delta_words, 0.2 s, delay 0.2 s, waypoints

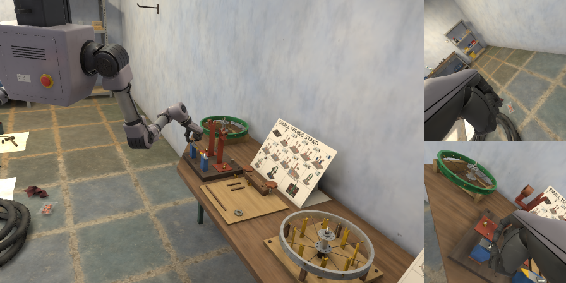R -54 753 1575, -3 100 -1, 90 3 44, 3, tips 16 33 108, 22 57 109, 5 44 64, -12 42 57, -28 40 52. L -887 588 1685, 0 100 0, 17 0 -99, 0, tips 21 -44 81, 20 -47 125, 5 -44 74, -11 -40 66, -27 -38 60. Base. Camera 871, 3 42 90, 100 -6 0

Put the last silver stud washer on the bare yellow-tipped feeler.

R down 7 tipaway 0 close 3t500506498i499495497m500500500r500500500l500500500 L right 0 cw 1t500500500i500499500m500500500r500500500l500501500 B500500500
